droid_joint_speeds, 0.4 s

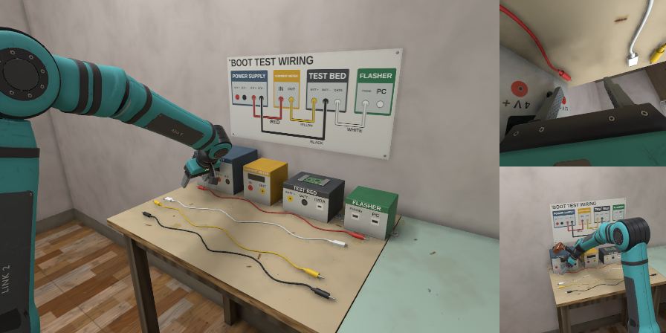R joints -6 10 108 48 57 -97, 745 214 48, 14 64 -76, -98 22 0, 76. Camera 56 -534 439, 76 56 -33, 58 -81 -3

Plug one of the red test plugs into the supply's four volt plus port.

[0.00, 0.05, 0.05, 0.05, -0.06, -0.09, 0.31]
